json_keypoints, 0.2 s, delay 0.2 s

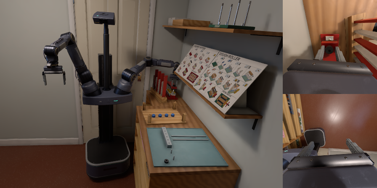R 362 -399 350, 0 0 -100, 0 -100 0, 110. L 3 738 169, 0 1 -100, -28 -96 -1, 35. Base. Camera 1650 -185 772, -88 29 -37, 29 95 7
{"right": {"points": [362.3, -398.5, 470.0, 362.3, -333.5, 349.9, 362.2, -463.5, 350.0]}, "left": {"points": [2.6, 736.9, 289.2, -4.6, 710.9, 169.0, 10.9, 764.1, 169.4]}, "base": [0.0, 0.0, 0.000]}

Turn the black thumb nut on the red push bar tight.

{"right": {"points": [362.4, -398.5, 469.9, 362.2, -333.4, 349.9, 362.2, -463.4, 349.9]}, "left": {"points": [1.7, 737.7, 288.9, 17.5, 714.7, 169.0, -12.6, 761.3, 168.9]}, "base": [0.2, 0.0, 0.000]}
